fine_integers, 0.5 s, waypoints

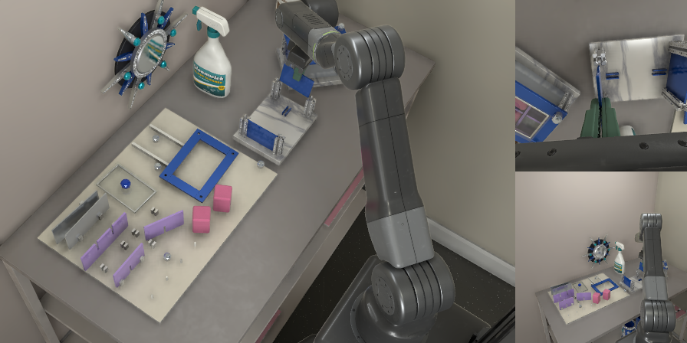R 567 -425 150, 9 0 -100, -3 100 0, 2. Base. Camera 78 642 1445, 26 -49 -83, -82 -57 8
56718,-42531,15020,-458,30464,40,223,0,0,0

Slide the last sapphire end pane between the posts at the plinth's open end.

56405,-42540,13704,-448,30495,76,23,-1,4,-1
